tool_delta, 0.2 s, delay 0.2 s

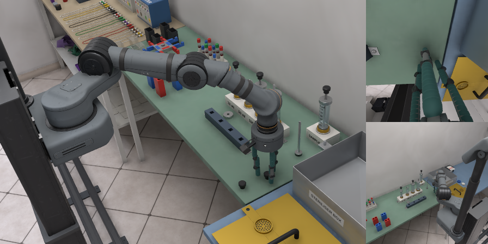R 149 1045 1036, -1 100 0, 96 1 -29, 48. Base. Camera 1069, -8 60 79, 99 13 0

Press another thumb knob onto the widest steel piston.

R500500499499500500460 B500500500
